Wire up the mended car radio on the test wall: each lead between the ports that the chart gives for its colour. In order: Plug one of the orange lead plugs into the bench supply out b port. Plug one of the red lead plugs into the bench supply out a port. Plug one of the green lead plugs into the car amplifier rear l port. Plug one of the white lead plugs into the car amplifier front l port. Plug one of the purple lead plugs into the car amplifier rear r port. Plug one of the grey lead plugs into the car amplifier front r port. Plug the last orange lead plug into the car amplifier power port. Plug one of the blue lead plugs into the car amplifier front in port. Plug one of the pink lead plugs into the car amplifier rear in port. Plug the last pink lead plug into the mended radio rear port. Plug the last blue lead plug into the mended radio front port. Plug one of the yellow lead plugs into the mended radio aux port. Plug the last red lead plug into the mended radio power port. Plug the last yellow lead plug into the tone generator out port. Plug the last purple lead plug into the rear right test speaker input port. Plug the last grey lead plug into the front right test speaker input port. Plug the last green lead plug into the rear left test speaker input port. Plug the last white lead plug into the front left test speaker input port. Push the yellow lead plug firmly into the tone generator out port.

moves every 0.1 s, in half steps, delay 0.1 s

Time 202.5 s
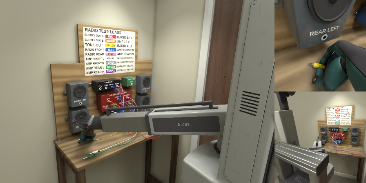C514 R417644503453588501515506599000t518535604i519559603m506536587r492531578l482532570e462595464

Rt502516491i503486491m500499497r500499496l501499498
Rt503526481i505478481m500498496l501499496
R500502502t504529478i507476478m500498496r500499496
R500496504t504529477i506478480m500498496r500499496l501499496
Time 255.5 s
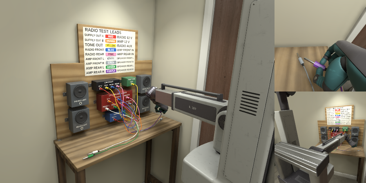C514 R545621576483591538596507526000t517537604i519557602m507532570r492529564l483531556e539573524

R472510537502462502500
R472514537502462502500
R472518539500462502500
R470522540500462502500
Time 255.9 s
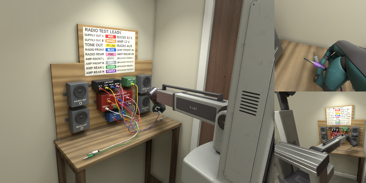C514 R540622583473591533586508550000t517537604i519557602m507532570r492529564l483531556e541575527

R470526538502466502500
R470526536502470502500
R476522531500476500500
R483518523500484500500
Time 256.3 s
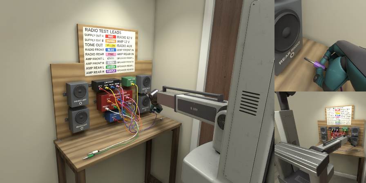C514 R532628592464590524569508572000t517537604i519557603m507532570r492529564l483531556e542580535

R491512514500490502500t505525478i506479481
Rt504522483i504482486m500500499r499500498l500500499
R500502500t503518486i503485489m500499498r499499497
Rt502514490i502489493
